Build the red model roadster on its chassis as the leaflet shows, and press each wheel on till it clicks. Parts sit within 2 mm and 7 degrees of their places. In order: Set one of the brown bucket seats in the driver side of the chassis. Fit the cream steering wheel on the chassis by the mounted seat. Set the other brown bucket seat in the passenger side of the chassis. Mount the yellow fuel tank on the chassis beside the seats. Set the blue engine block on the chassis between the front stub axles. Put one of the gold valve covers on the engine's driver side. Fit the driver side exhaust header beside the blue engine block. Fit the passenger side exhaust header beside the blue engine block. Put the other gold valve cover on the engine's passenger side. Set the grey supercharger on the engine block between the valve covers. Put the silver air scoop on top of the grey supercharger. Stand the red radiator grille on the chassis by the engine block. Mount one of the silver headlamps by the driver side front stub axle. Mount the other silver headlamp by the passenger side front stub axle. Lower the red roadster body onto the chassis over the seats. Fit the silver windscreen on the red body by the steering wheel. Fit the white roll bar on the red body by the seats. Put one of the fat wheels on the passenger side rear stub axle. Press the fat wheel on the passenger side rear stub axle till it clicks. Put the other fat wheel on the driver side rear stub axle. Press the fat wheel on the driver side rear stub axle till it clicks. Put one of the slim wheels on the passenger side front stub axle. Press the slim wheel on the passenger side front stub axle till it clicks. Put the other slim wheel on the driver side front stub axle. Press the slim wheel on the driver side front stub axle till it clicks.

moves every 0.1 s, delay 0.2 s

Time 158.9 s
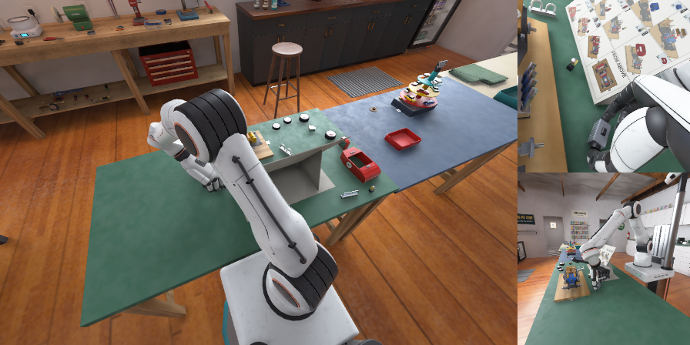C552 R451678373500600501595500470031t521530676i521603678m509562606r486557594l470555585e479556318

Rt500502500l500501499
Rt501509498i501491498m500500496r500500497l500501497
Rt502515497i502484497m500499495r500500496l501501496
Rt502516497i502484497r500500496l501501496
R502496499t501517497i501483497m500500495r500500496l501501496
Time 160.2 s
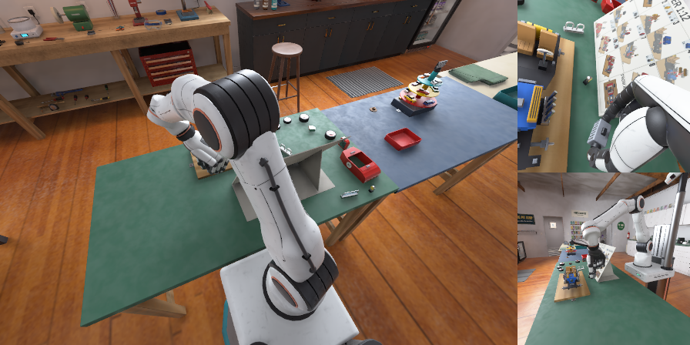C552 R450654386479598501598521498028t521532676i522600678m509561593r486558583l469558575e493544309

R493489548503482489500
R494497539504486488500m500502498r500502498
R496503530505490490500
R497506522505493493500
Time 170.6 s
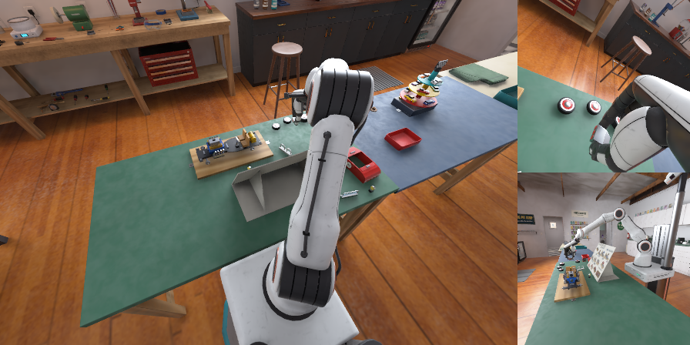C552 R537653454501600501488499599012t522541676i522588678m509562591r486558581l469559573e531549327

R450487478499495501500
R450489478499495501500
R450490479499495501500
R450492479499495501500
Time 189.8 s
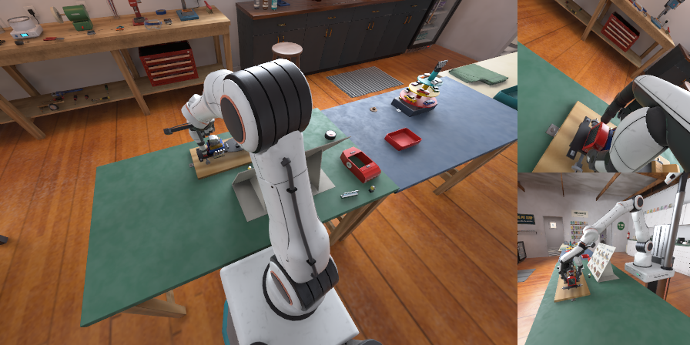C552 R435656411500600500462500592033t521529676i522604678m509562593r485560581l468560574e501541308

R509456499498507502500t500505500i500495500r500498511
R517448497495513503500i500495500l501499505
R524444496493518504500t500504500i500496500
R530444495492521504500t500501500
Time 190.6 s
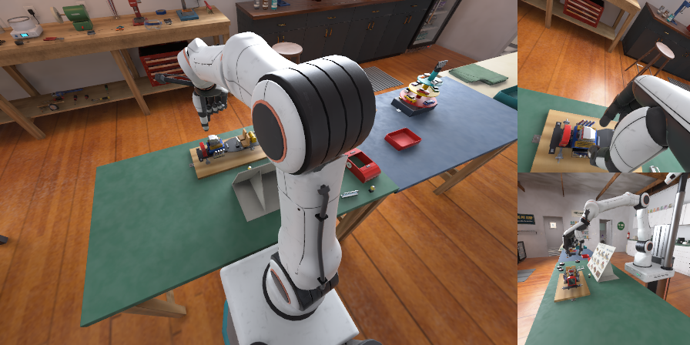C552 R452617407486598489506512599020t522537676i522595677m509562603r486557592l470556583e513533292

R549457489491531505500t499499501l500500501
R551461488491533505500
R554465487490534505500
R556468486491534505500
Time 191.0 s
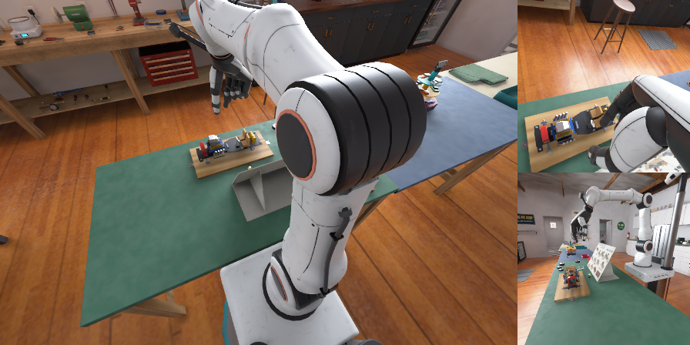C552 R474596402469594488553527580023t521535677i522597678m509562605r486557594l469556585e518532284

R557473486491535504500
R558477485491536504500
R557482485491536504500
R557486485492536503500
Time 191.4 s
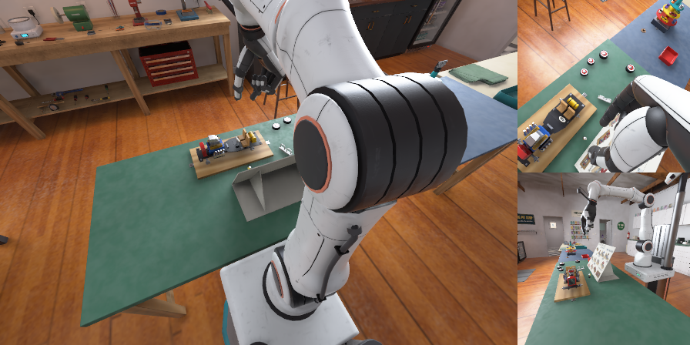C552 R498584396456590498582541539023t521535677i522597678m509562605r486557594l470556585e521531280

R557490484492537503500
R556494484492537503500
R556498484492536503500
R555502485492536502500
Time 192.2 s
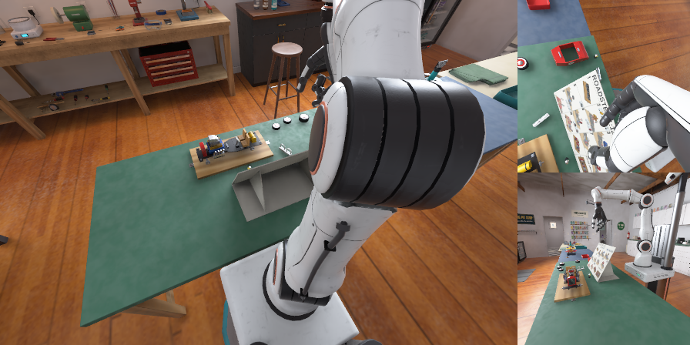C552 R543582385460587529567549444023t521535677i522597678m509562605r486557594l470556585e524531282

R552521486491537501500
R551525487491536501500
R549529488490536501500
R548532488490536501500
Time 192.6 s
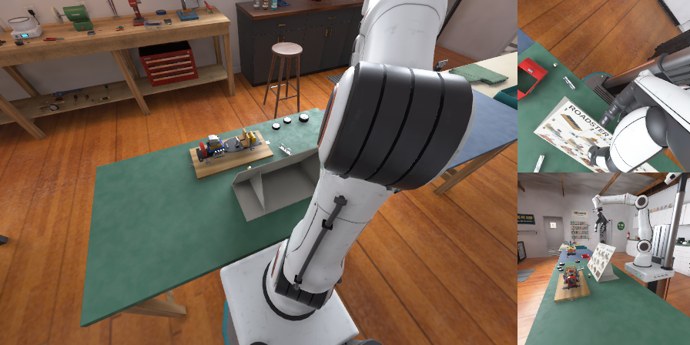C552 R565591379475590536525542413023t521535677i522598678m509562605r486557594l470556585e529533289

R547536488490536501500
R546539489490535501500
R543542490490534501500
R540544491490532501500
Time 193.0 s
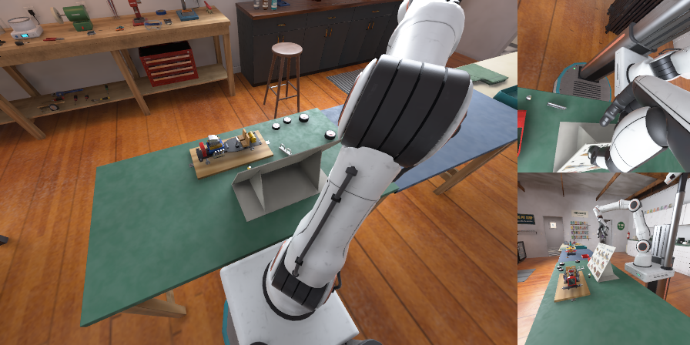C552 R589609374494595530467526409023t521535677i522597678m509562605r486557594l470556585e539537300

R537546492491530501500
R536549492491529501500
R533551493491527502500
R530553494492524502500
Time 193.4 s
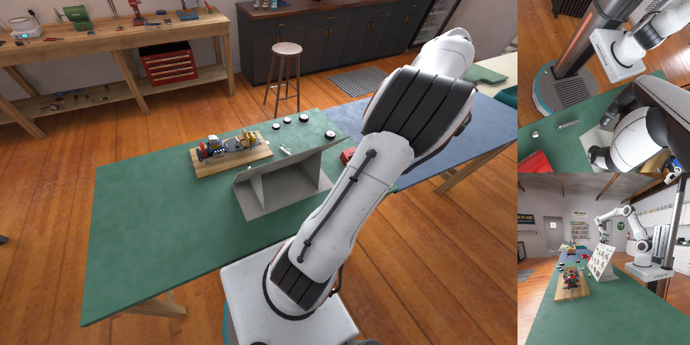C552 R604628370501598518432514428023t521535677i522597678m509562605r486557594l470556585e555546310

R526554495493522501500
R522552496494519501500
R517546497495515501500
R512539498497512500500
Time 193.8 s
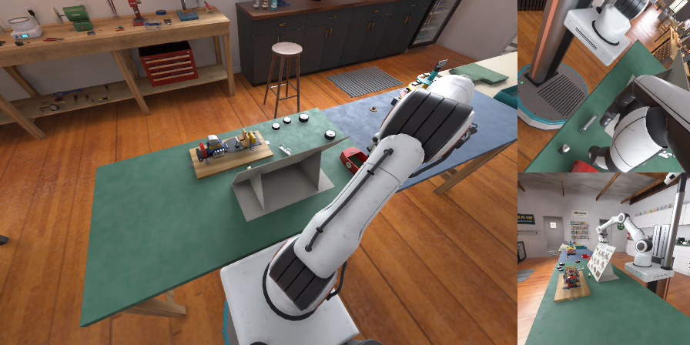C552 R616652367501600504411502454023t521535677i522597678m509562605r486557594l470556585e570559318

R507529499499508499500
R503519499500504499500
R500509500
hold
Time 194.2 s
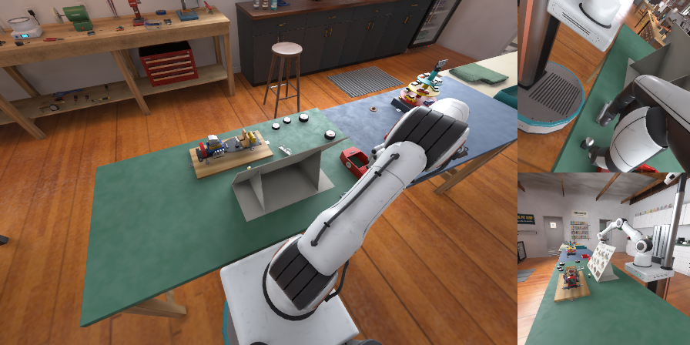C552 R620666366500600498406500467023t521535677i522597678m509562605r486557594l470556585e576567320

hold
hold
hold
hold
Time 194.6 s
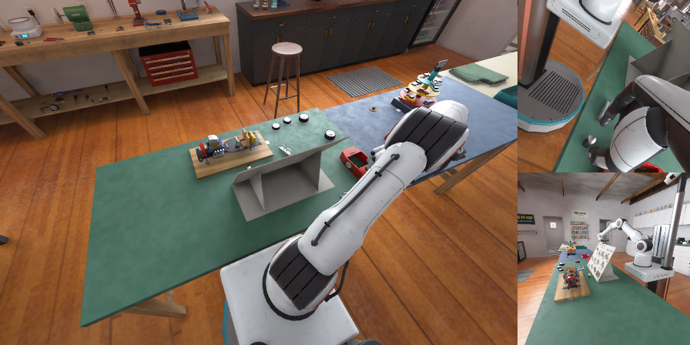C552 R620666367501600499406500467023t521535677i522597678m509562605r486557594l470556585e576567320

hold
R498500500
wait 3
R499507499501503500500
R499514499501506500500
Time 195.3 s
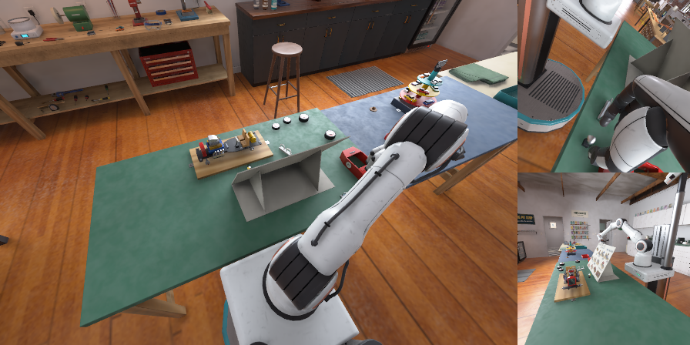C552 R620667367501600499406500467023t521535677i522597678m509562605r486557594l470556585e576567320

R499517499500505500500
R499516499
R499517499
R499515499
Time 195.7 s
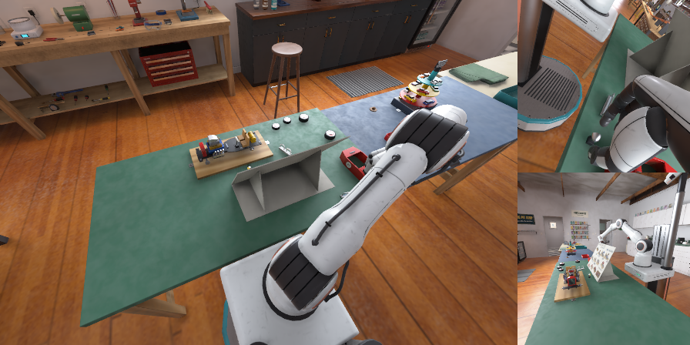C552 R620674367500600499404500473023t521535677i522597678m509562605r486557594l470556585e578569320

R499511499
R499507499
hold
hold
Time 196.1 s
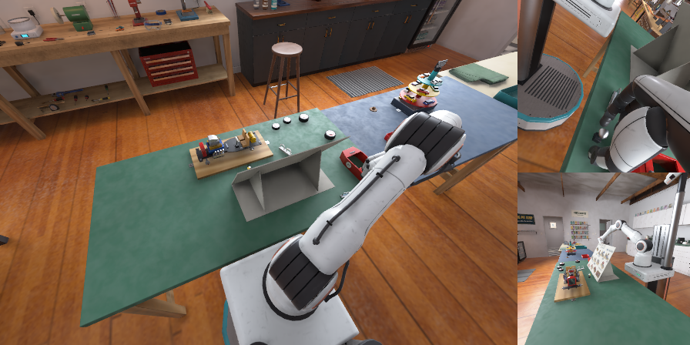C552 R620679367501600500404501473023t521535677i522597678m509562605r486557594l470556585e579571321

R499499500501501500500t501506500i500495500
R499498500501502500500
Rt500506500i499495500
R499499500500501500500t500505500i500495500
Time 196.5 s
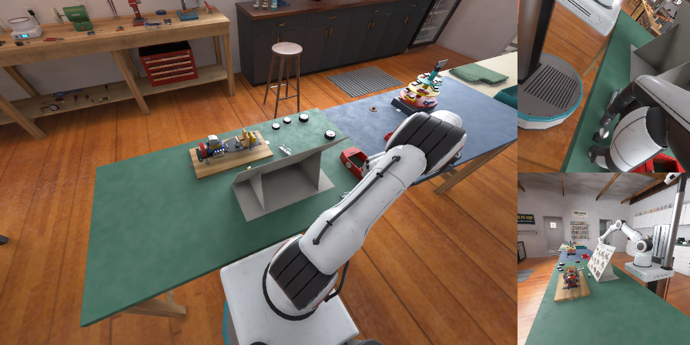C552 R620679367501600501403501474016t522541677i522593678m509562605r486557594l470556585e579570321

R499499500t499504500i500494500
Rt500505500i501494500
Rt500505500i501494500
Rt500505500i500494500
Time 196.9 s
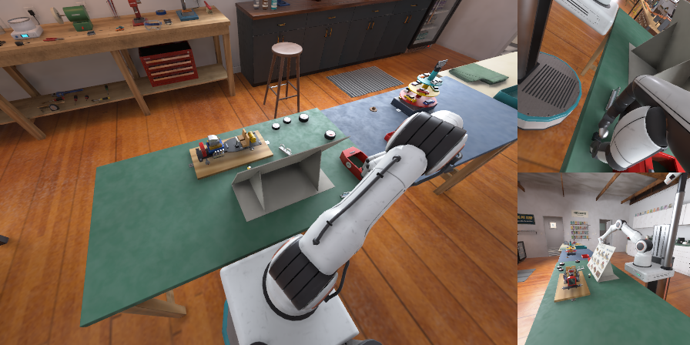C552 R620679367501600500403501475008t521545677i522588678m509562605r486557594l470556585e579570320

Rt500505500i500494500
Rt500505500i501494500
Rt500502499i500497499
Rt500506498i501493498m500500499r500500498l501500498
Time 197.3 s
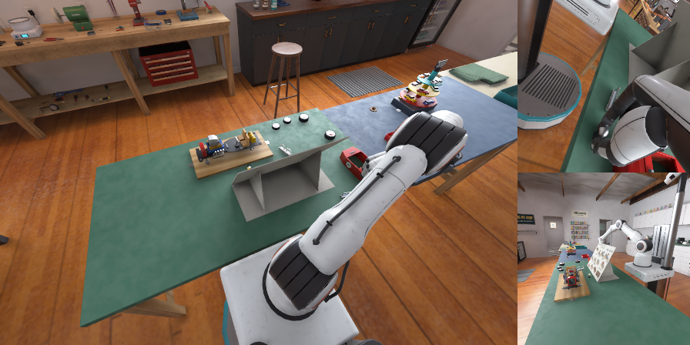C552 R620678367501600501403501475000t521550677i523582679m509562605r486557594l470556585e579570320

Rt501510496i502489496m500499495r500500496l501500496
Rt501513496i502488496r500500496
Rm500500495r500500496l501501496
Rt501513496i502488496m500500495r500500496l501501496
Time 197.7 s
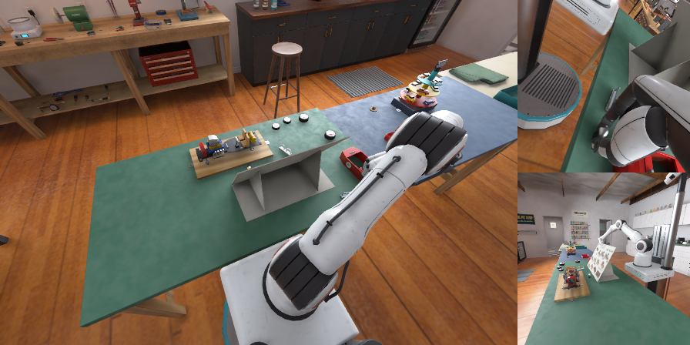C552 R620679367501600501403501475000t521551676i523580678m509561601r486557590l470556581e579570320

R500497499501499500500r500501496
R501487500503497499500m500500496r500501496l500501497
R502475501506493499500m500500496r500501496l500501497
R501464504511484499500
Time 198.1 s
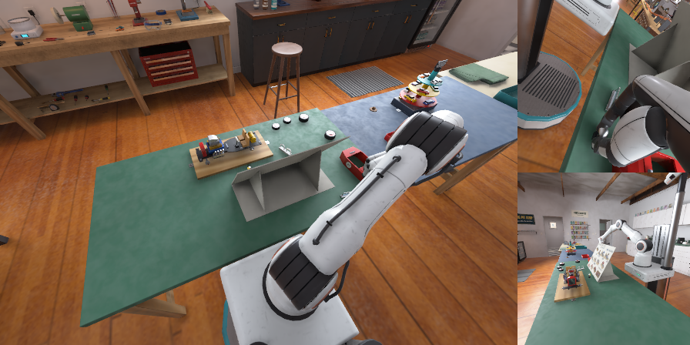C552 R620675367501600504404502471000t521551676i523580678m509561595r486557585l470557577e578569320

R500459507516475498500m500500496r500501496l500501497
R495459511518470498500
R491464513518468499500m500501497r499502498l500501498
R487470515519466500500
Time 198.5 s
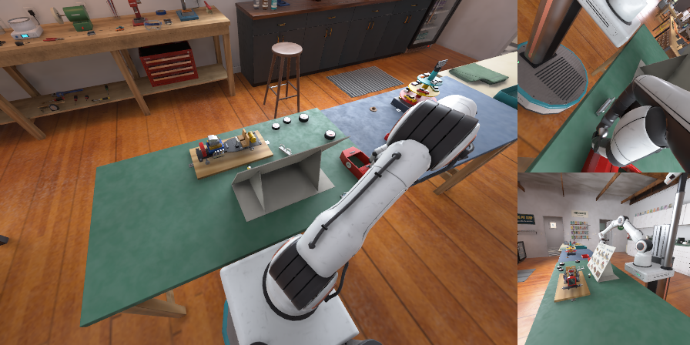C552 R620660371499597525418513444000t521551676i523580678m509562591r486558581l469558574e571558315

R484475514518466500500m500502498r499502499l500501499
R483478514518467500500
R485479514519467499500
R486480515520467499500
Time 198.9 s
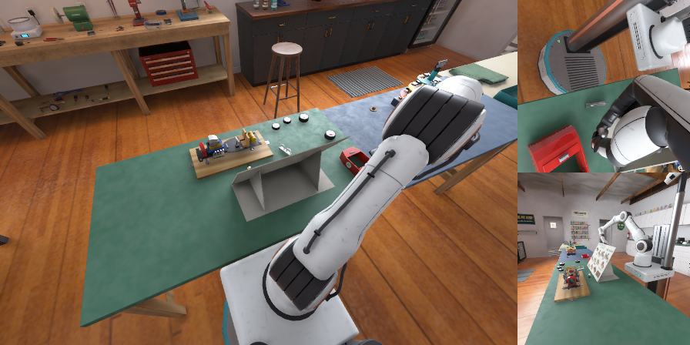C552 R613648379481587546455534417000t521551676i523580678m510564589r485560580l469560572e563551311

R486481515520468500500
R486482516520468499500
R485482518521468499500
R483483519522469499500
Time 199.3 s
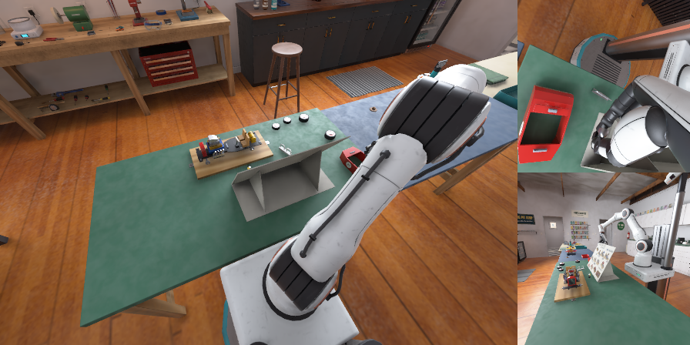C552 R605638387452569554503563422000t521551676i523580678m510564589r485560580l469560572e558546308

R482484520522469498500
R477484522521469498500
R472486524521468498500t502513497r500501499
R467487525521468498500
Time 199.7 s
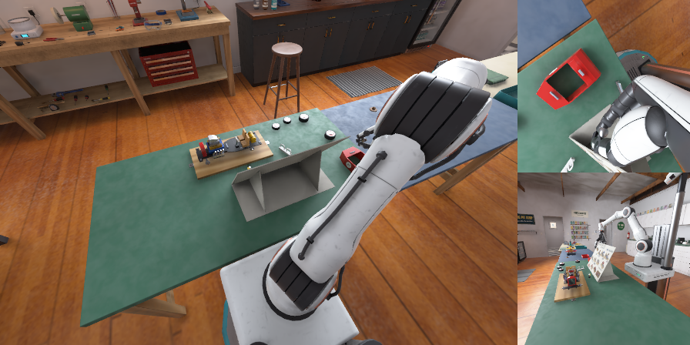C552 R596631395431556546532580450000t521551676i523580678m510564589r485560580l469560572e555545307

R463487524520468499500
R457488523520468499500
R453490522519467499500
R448491520519467499500
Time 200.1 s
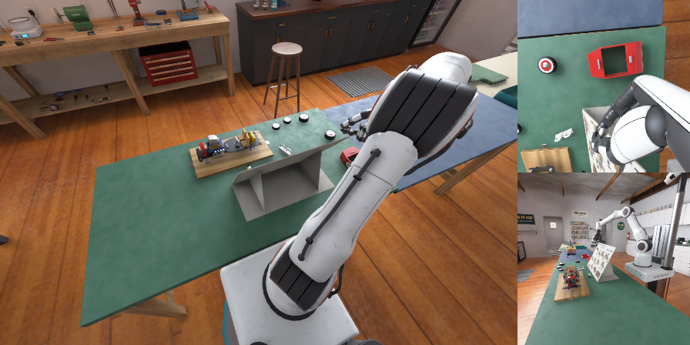C552 R577625406413546518548588503000t522551677i523580678m510564589r486561579l469560572e553545310

R446492518519467500500
R443493515519467500500
R442495513518467500500
R441496510518467501500
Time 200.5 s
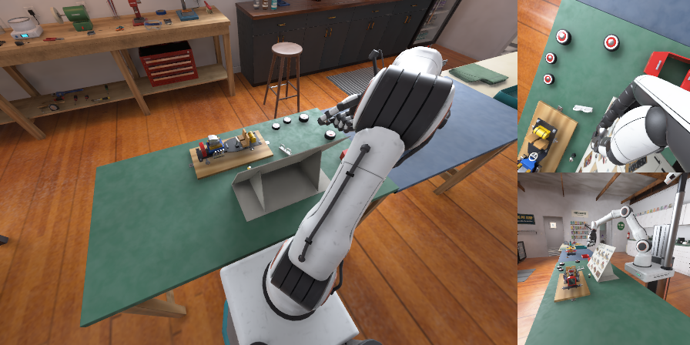C552 R557623411412547488538582544000t522551677i523580678m510564589r486561579l469560572e548545314

R444497508517469501500
R464498503511481501500
R487498500
hold
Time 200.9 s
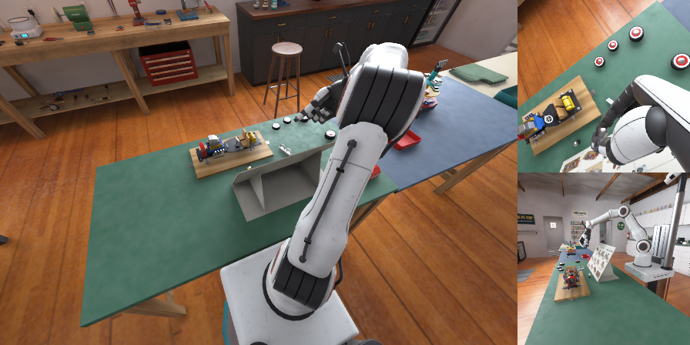C552 R536622413423552463512569572000t522551677i523580678m510564589r486561579l469560572e543546318

hold
hold
R499499499
R485499500505492500500
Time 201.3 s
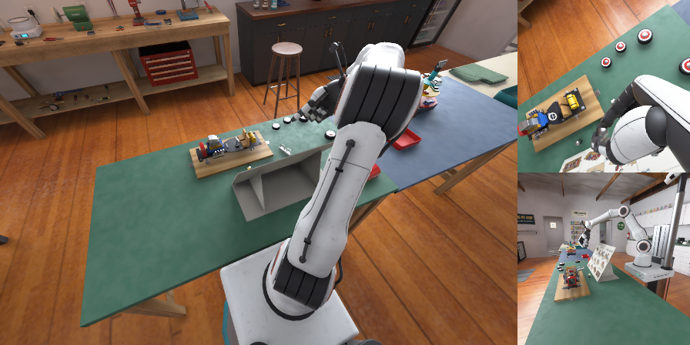C552 R536622413422552464512569572000t522551677i523580678m510564589r486561579l469560572e543546318

R460500501513479501500
R442501500517470501500
R438502498518467501500
R439503496519466501500
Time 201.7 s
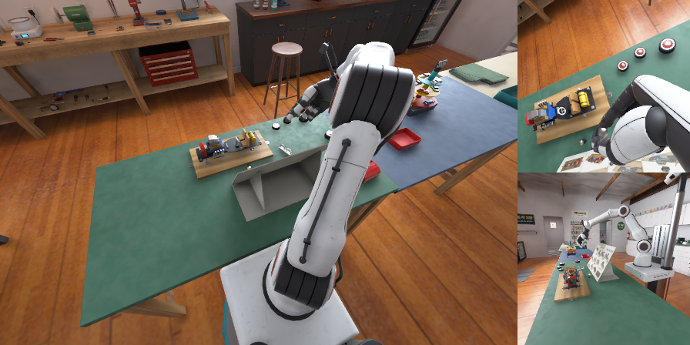C552 R522623413433557452490556582000t522551677i523580678m510564589r486561579l469560572e539546320

R439505494520467502500
R438508491519467502500
R438510489519467502500
R439511487520467502500t503513496
